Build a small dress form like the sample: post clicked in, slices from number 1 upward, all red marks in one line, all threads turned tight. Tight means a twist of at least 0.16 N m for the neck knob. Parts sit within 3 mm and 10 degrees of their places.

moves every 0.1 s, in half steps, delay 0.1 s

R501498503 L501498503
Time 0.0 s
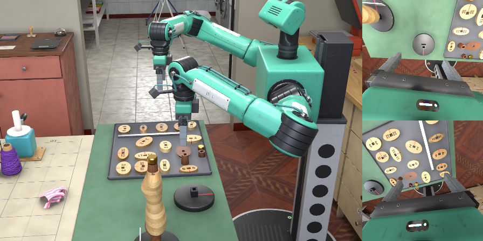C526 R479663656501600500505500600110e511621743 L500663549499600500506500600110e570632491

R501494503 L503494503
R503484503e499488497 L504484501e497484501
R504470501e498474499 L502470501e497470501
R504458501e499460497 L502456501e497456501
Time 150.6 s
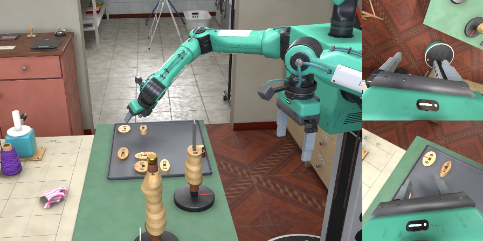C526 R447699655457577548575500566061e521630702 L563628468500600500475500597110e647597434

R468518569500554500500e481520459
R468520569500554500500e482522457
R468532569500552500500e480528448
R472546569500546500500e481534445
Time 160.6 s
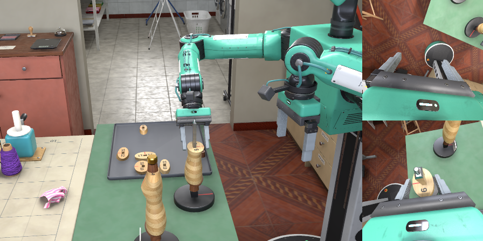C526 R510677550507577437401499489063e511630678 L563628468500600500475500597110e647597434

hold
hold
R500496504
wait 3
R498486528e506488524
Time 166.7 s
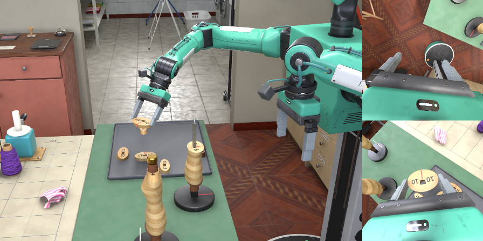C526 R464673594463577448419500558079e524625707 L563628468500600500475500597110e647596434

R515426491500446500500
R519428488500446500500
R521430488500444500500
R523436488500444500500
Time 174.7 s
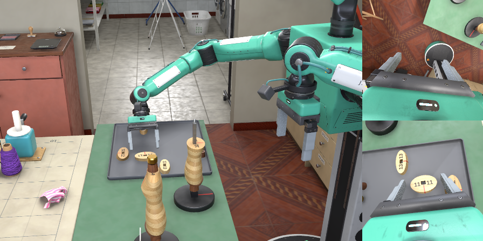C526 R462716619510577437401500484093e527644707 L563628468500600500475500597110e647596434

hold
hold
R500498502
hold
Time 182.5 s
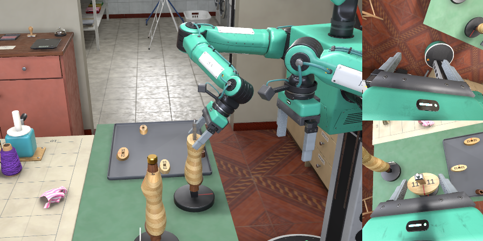C526 R507670551436577494490500599082e509609640 L563628468500600500475500597110e647596434

hold
hold
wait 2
R529484508
R555466515500500500507
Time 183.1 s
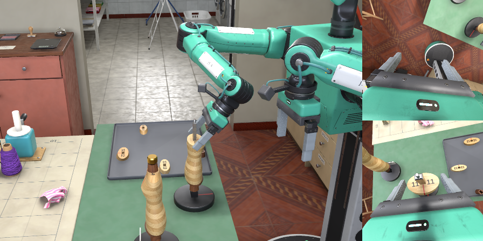C526 R507670552436577494490500599093e509609640 L563628468500600500475500597110e647596434

R556446543
R536436575e501458558
R503436602500502500500e502458598
R476448614e506470624
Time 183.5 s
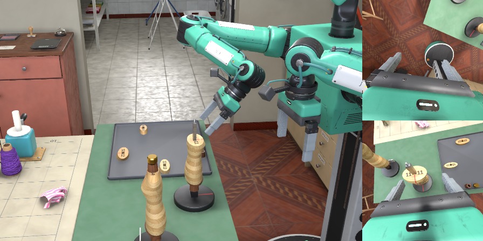C526 R517659562436577493489500599100e509604645 L563628468500600500475500597110e647596434

R447478613500502500500e511492636
R429506604
R419534591500502500500
R415548581
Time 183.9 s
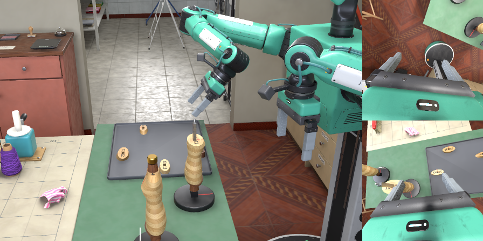C526 R505656584436577494490500600100e511601672 L563628468500600500475500597110e647596434

R412558574e525538584
R413562567500502500500
R413566563
R413570562500502502500
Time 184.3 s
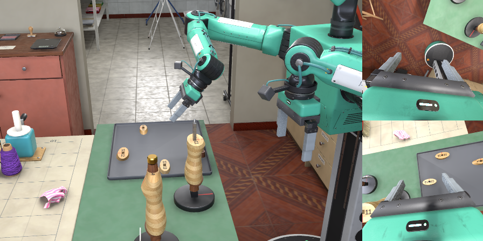C526 R486669598437577494491500600100e516610691 L563628468500600500475500597110e647596434

R413572558e517538541
R412572556e512530529
R412574554e510532519
R412574556500502500500e507528513
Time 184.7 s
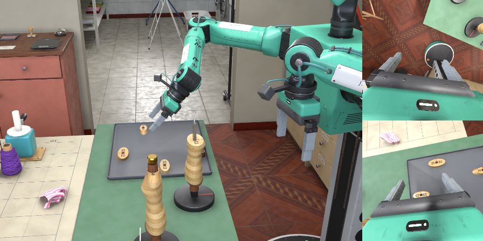C526 R468684610436577495492500600100e520618701 L563627468500600500475500597110e647596434

R412578556
R410572552
R420580547
R429582536e490536479
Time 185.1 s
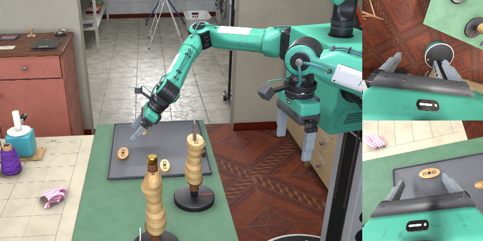C526 R449701621436577496493499600100e521624703 L563628468500600500475500597110e647596434

R448574520
R466556507
R486530501
R498508498
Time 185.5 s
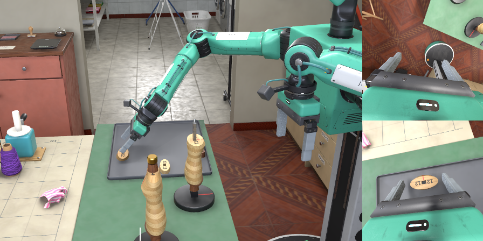C526 R439715625436577496493499600100e520631699 L563628468500600500475500597110e647596434

hold
hold
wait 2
R500498500
hold
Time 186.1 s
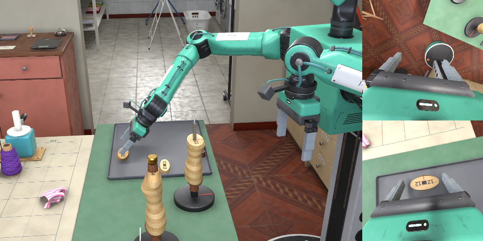C526 R439716625436577496493500600100e519632698 L563628468500600500475500597110e647596434

R502498500
hold
hold
R498518502
R496536504
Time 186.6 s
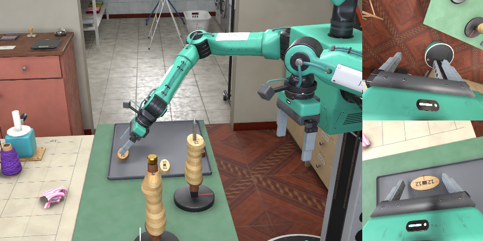C526 R439716624436577496493500600100e519632698 L563628468500600500475500597110e647596434

R496544504
R500536504e497518486
R502522502e495508486
hold
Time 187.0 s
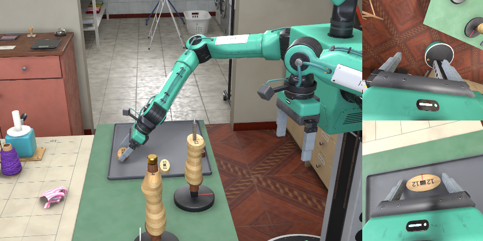C526 R438724625436577496493500600100e519637696 L563628468500600500475500597110e647596434

hold
hold
hold
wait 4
R502498502500500500471
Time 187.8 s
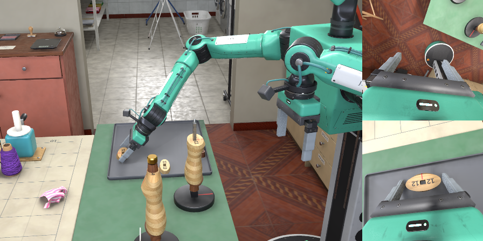C526 R438725625436577496493500600100e519637695 L563628468500600500475500597110e647596434

hold
hold
hold
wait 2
R502466500
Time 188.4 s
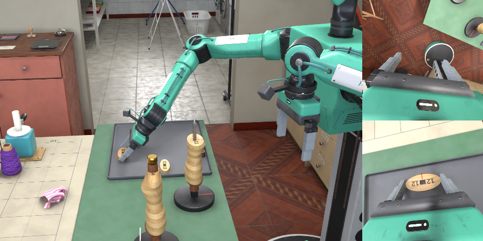C526 R438725625436577496493499600090e519637695 L563628468500600500475500597110e647596434

R502432496498496500500
R502404482498484500500
R507398463500468500500e501442514
R507406445500456500500e496442502
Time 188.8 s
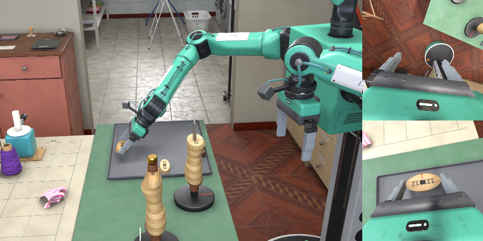C526 R438714623436577492488500599090e519631699 L563628468500600500475500597110e647596434

R509422435500450500500e494448495
R508434433500446500500
R508436433500446500500
R511438435500446500500
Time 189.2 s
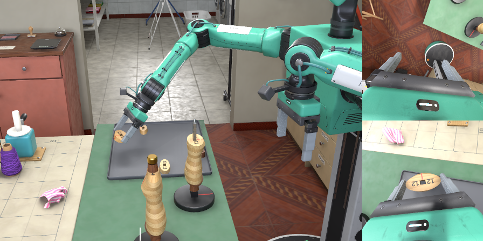C526 R440697610443577472455500589090e519620699 L563628468500600500475500597110e647596434

R515438435500446500500
R515438435500446500500
R513438435500446500500
R517440436500446500500e485506469
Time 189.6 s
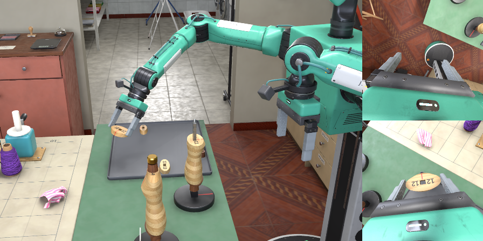C526 R442684597458577452425500566090e518614696 L563628468500600500475500597110e647596434

R521442440498446500500
R525444442498446500500
R530450445498446500500
R534452449500444502500
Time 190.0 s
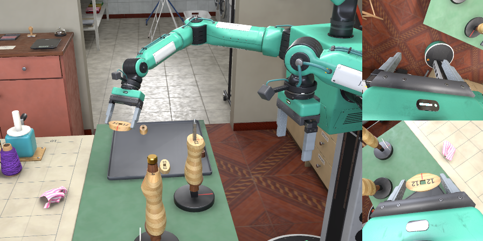C526 R445672584479577439405500533090e515616689 L563628468500600500475500597110e647596434

R538454453500446502500e482508447
R544456454500446500500e483498443
R548460456500446500500e483500439
R551462460500446500500e487500441
